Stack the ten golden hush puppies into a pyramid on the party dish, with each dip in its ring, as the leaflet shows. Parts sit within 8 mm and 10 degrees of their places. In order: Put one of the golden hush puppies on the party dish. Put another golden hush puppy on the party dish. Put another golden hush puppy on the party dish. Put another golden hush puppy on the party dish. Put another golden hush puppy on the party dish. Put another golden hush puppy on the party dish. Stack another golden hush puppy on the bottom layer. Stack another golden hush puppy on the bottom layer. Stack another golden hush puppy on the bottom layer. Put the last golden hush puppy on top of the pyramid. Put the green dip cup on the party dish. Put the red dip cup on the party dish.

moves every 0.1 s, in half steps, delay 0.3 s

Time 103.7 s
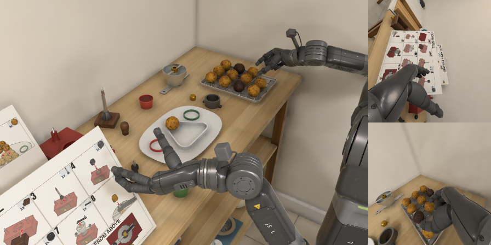C537 R573665551424564504506500600046t515505625i515589626m506543574r490540566l479539560e687648517 L477624389430485570569463562096t515512623i521394624m504394625r487393622l472396602e572684352

hold
hold
hold
R494510500t500502500
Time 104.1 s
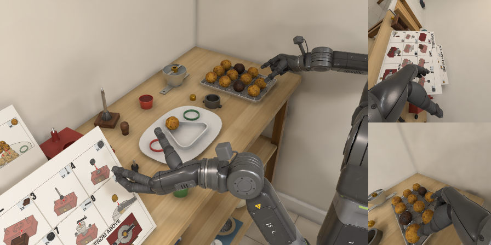C537 R577673555423564504505500600062t515494625i515599626m506543574r490540566l479539560e690648515 L477624389430485570569463562096t515512623i521394624m504394625r487393622l472396602e572684352

R492524501499500498500t500507500i500495500
R488538502t500511500i500491500
R488542502t500510499i500491499
R489536499t500509499i500492499
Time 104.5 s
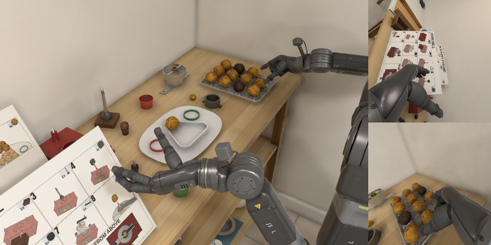C537 R577675555423564504505500600059t515497625i515598626m506543574r490540566l479539560e689649514 L477624389430485570569463562096t515512623i521394624m504394625r487393622l472396602e572684352

R492524501502500499500t500510500i500491500
R494512500t500512500i500488500
Rt500512500i500488500
Rt500509500i500489500
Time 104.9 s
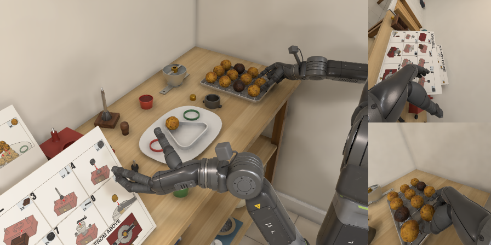C537 R575682555424564504505500600040t515509624i515586625m506543574r490540566l479539560e687654511 L477624389430485570569463562096t515512623i521394624m504394625r487393622l472396602e572684352

Rt500497500i500491500
Rt500500499i500497499m500500499r500500499l500500499
R500496500t501506499i501494499m500500497r500500497l501500497
R497482499t501512498i501493498e504484513
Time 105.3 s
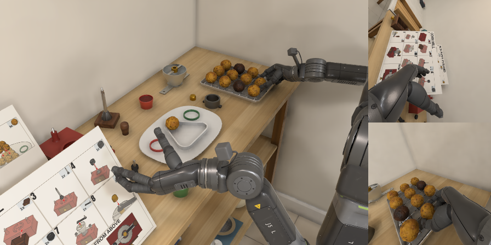C537 R575683555424564504505500600027t515517625i515575626m506543574r490540566l479539560e687655511 L477624389430485570569463562096t515512623i521394624m504394625r487393622l472396602e572684352

R495462497t501511499m500500497r500500497e502478520
R486436490t501513498i501489498m500500497r500500497l501501497e492478528
R474416477500502500500m500500497e476488529
R451414457500504500500i501488498m500500497r500500497e445510530
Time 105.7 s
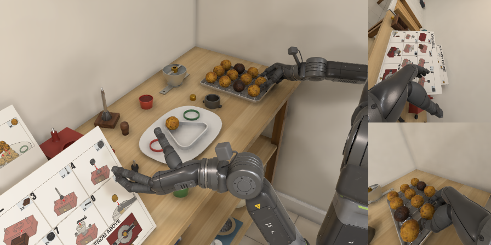C537 R575679555424565504505500600025t515518624i515573625m506543571r490540563l479539557e687652513 L477624389430485570569463562096t515512623i521394624m504394625r487393622l472396602e572684352

R432426438500508500500m500500497r500500497l500500498e411538522
R419448425499508498500
R414460420500508500500m500500497r500501497l500500498
R409476418500508500500
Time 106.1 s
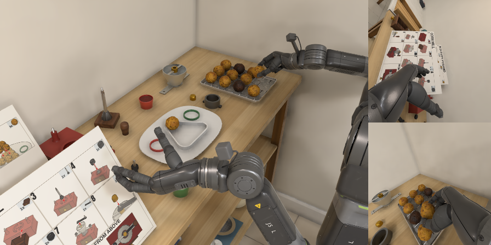C537 R567664548424564506508500600024t515519624i515573625m506543568r490540560l479540554e678654518 L477624389430485570569463562096t515512623i521394624m504394625r487393622l472396602e572684352

R408484416500508500500e357552472
R408494414500508500500m500501498r499501499l500501499e361540465
R410498415500508500500e368530456
R410504415498508501500e378522446
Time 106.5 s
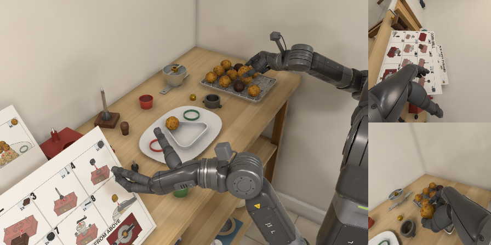C537 R550659532424565511514500599024t515519624i515573625m506543565r490541557l479540552e650666515 L476624389430486570569463562096t515512623i521394624m504394625r487393622l472396602e572684352

R410508415500508500500m500501499r500502499l500501499e385514442
R413514417500508500500e397506438
R415518418500508500500e404502434
R415520418500508500500e411496432
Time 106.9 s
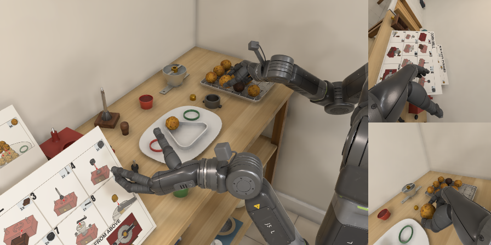C537 R532659515425565515520500598025t515519624i515573625m506545563r490542557l478541551e625671505 L476624389430485570569463562096t515512623i521394624m504394625r487393622l472396602e572684352

R415526418500508500500e416492428
R416532420498508501500e424488426
R417538424498508501500e428478439
R425544429500506500500e432466465
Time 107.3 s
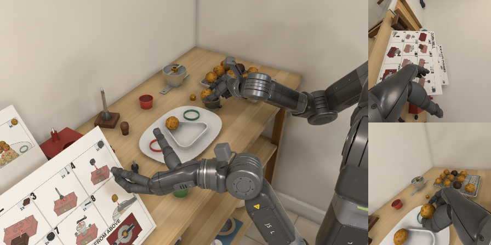C537 R515664498427565520525499597025t515519624i515573625m506545563r490543556l478542551e607671491 L476624389430485570569463562096t515512623i521394624m504394625r487393622l472396602e572684352

R437550440501504502500e441458485
R461554462e461468498
R481552481498500501500e482482504
R496544495e494492508
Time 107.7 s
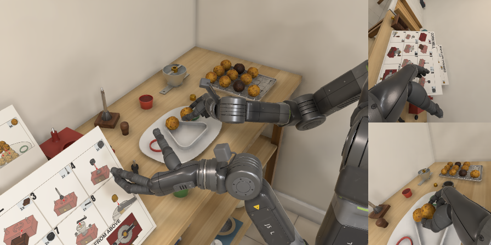C537 R500672484427564524530499595025t515519624i515573625m506545563r490543556l478542551e594665482 L476624389430486570569462562096t515512623i521394624m504394625r487393622l472396602e572684352

R500530500e497494509
R497520503e496494508
R495514504e494492506
Rt500511498
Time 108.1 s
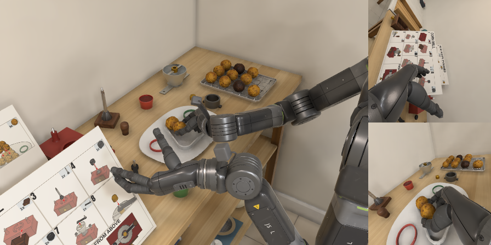C537 R497681481427564524530500595025t515519624i515573625m506545563r490543556l478542551e591662483 L476624389430485570569463562096t515512623i521394624m504394625r487393622l472396602e572684352

R499500503
hold
hold
Rt500505499i501494499
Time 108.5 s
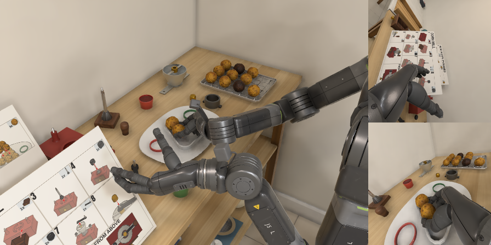C537 R496683482427564523530500595025t515519624i515573625m506545563r490543556l478542551e591661484 L476624389430485570569463562096t515512623i521394624m504394625r487393622l472396602e572684352

R501498502t500501500i500500501e494492506
Rt500499500i500501500e494492508
Rt500499500i500502500
R503498501t500498500i500502499
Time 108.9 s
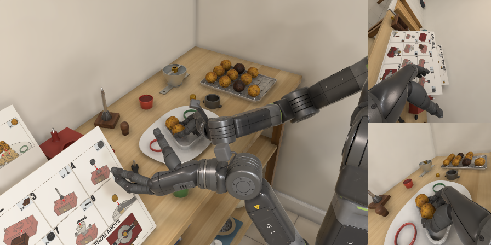C537 R496683482427564523530500595026t515518624i515573625m506545563r490543556l478542551e590661485 L476624389430485570569463562096t515512623i521394624m504394625r487393622l472396602e572684352

Rt500497500i500502500
R501494502t500491500i500509500m500499504r500499504l500499503
R501490502t500487500i500514500m500498507e493490504
R500478500t499483500i500518500m500499508r500498507l501498506e492492502
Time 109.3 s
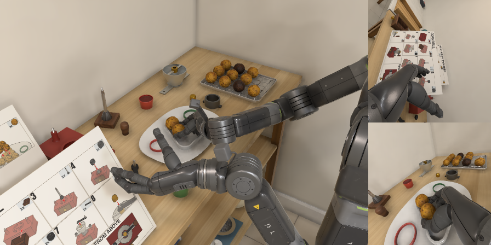C537 R496683482427565523530500595030t516516624i515576625m506545563r490543556l478542551e590660486 L476624389430485570569463562096t515512623i521394624m504394625r487393622l472396602e572684352

R506466505t499485500i500516500m500499507r500500504
R527460519500502500500t500490500m500500505r500501503l500500503
R552456538500504500500r500500502l500500502
R574462556500506500500l500500502
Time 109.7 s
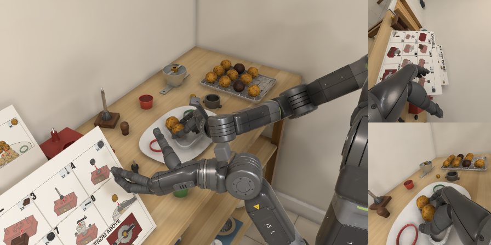C537 R496679482427565523530500595055t515499624i515595626m506544571r490541562l479539556e589659486 L476624389430486570569463562096t515512623i521394624m504394625r487393622l472396602e572684352

R583468564500508500500l501499502e554510563
R588476566500510500500r500499501e558508563
R588478566500510500500r500499501e564516551
R589482568500510500500r500499501e576534526
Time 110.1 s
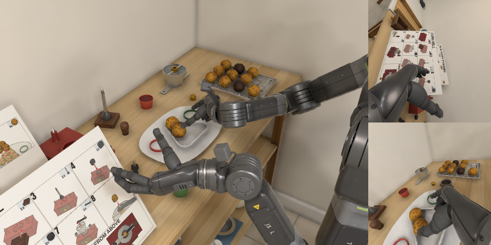C537 R509672491428565526533500594062t515494624i515599625m506543574r490541564l478539559e597661497 L476624389430485570569463562096t515512623i521394624m504394625r487393622l472396602e572684352

R587484569500510500500r500500501e582544506
R589486568500512500500r500500501e584548492
R589488568502512499500e583546484
R589490568502512499500e583544478
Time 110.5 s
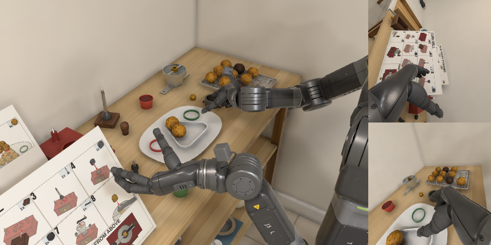C537 R526668505430565530539500592062t515494624i515599625m506543574r490540565l479539559e612666504 L476624389430485570569463562096t515512623i521394624m504394625r487393622l472396602e572684352

R588492571502512499500e583540470
R587496569501512502500e581538464
R587500569501512502500e578532461
R588504571500512500500e580518481
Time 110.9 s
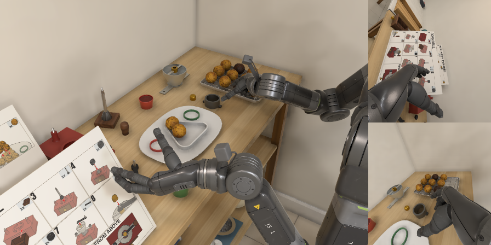C537 R543666518432565535546500589062t515494624i515599625m506543574r490540566l479539559e628675500 L476624389430485570569463562096t515512623i521394624m504394625r487393622l472396602e572684352

R583508570502510499500
R570516562502508499500
R554526552
R532528536
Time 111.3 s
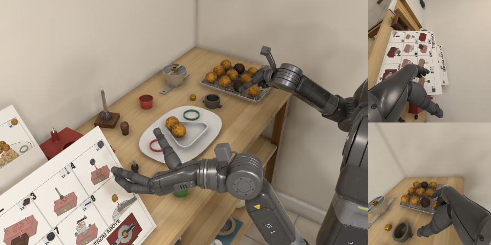C537 R561667532435565540552500585062t515494624i515599625m506543574r490540566l479539559e644679496 L476624389430485570569463562096t515512623i521394624m504394625r487393622l472396602e572684352

R515526520500502500500
R502516508
R499506503
hold
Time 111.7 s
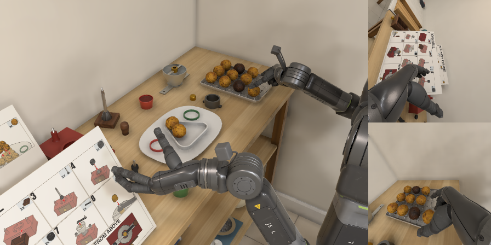C537 R568672540436564541554500584062t515494624i515599625m506543574r490540566l479539559e655678497 L477624389430485570569463562096t515512623i521394624m504394625r487393622l472396602e572684352

hold
hold
hold
R501500502
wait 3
R497510503t500507500i500494500e504498505
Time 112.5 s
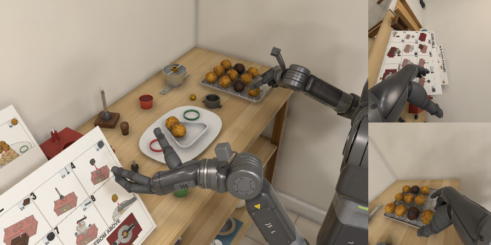C537 R569673540436565542554500584062t515494624i515599625m506543574r490540566l479539559e655678496 L476624389430485570569463562096t515512623i521394624m504394625r487393622l472396602e572684352

R495524504t500512500i500489500
R491538505t500513500i500489500
R491542505t500512500i500489500
R491536505t500513500i500489500
R495524504t500512500i500489500
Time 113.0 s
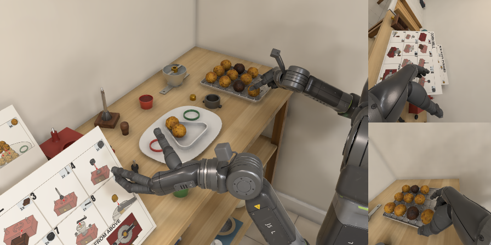C537 R568676541436565542554500584050t515502624i515591626m506543574r490540566l479539559e656678496 L476624389430485570569463562096t515512623i521394624m504394625r487393622l472396602e572684352

R497512503t500511500i500489500
Rt500509500i500488500
Rt499499500i500498500
Rt500503499i501496499m500500499r500500498l500500499
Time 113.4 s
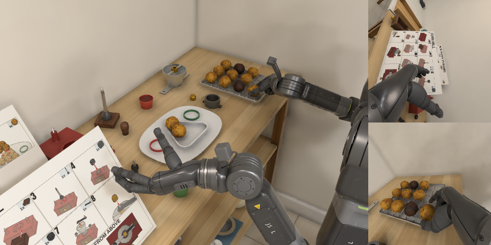C537 R567682542436564542554500584029t515516624i515578626m506543574r490540566l479539559e657678494 L476624389430485570569463562096t515512623i521394624m504394625r487393622l472396602e572684352

Rt500508498i501492498m500500497r500500497l500500497
R498498501t501510498l501500497
R497482499t501513498i501489498m500500497r500500497
R492468494500498500500m500500497r500500497l501501497e485498511
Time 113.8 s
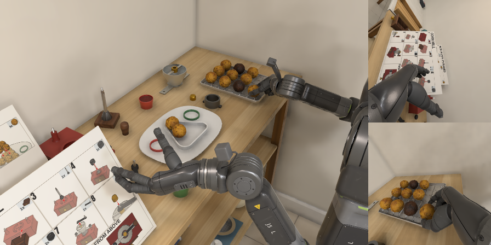C537 R567682542436565541554500584026t515517624i515573625m506543573r490540564l479539558e657678494 L476624389430485570569463562096t515512623i521394624m504394625r487393622l472396602e572684352

R467458475500492500500i501489498m500500497e464500512
R439458454500484500500m500500497r500500497e446502507
R418464440500472500500m500500497r500500497l500500498e440502504
R410472436500464500500e447500504
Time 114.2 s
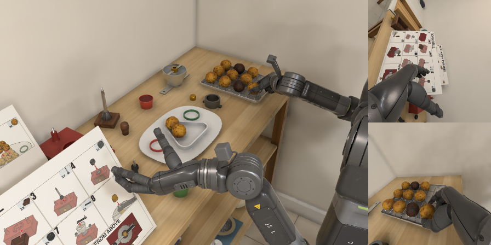C537 R565677540435565540553500585024t516519624i515573625m506544569r490540561l479540555e654678496 L477624389430485570569463562096t515512623i521394624m504394625r487393622l472396602e572684352

R409478432500460500500m500500497r500501498l500500498e451498505
R409482430500458500500e451496505
R409486432500458500500e451494505
R407488433498458501500m500501498r499501499l500501499e451492503
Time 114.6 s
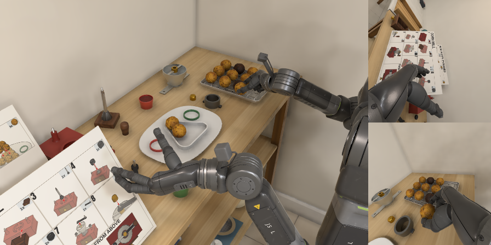C537 R547671527428565525533500594024t516519624i515573625m506544566r491540558l479540553e643679496 L476624389430485570569463562096t515512623i521394624m504394625r487393622l472396602e572684352

R405492432498458501500e449490504
R405496432498458501500e449488504
R407502433500458500500m500501500r500501499l500501499e449488504
R408506435501458502500e450488501
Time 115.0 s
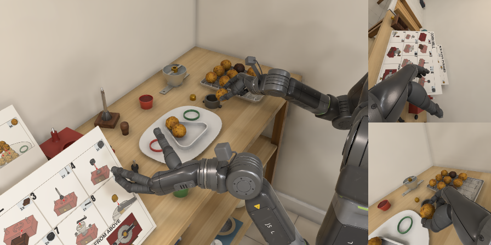C537 R529669512424565504505500600025t516519624i515573625m506544563r490542557l479541551e632677497 L476624389430485570569463562096t515512623i521394624m504394625r487393622l472396602e572684352

R413518437499464503500e453490496
R423528443498470501500e459490490
R448540462498482501500e477498486
R472548479e496504487
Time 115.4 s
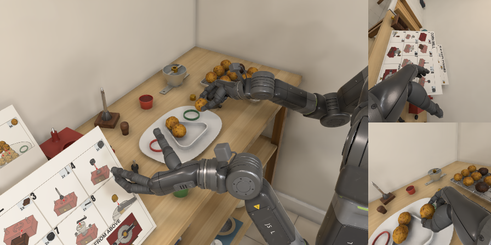C537 R511671498425565484478500598025t516519624i515573625m506545563r490542556l478542551e622675497 L476624389430486570569463562096t515512623i521394624m504394625r487393622l472396602e572684352

R492546494e507508489
R500532500
R499520503500500500500
R495514504e499496509
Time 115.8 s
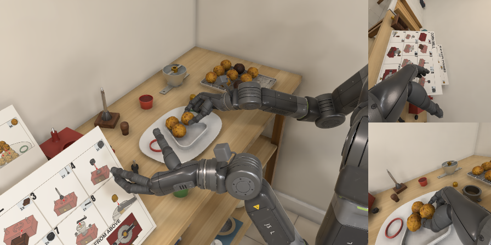C537 R503679492427565477471500596025t516519624i515573625m506545563r490542556l478542551e619675494 L476624389430485570569463562096t515512623i521394624m504394625r487393622l472396602e572684352

R495506504e495494512
R497502505
hold
hold
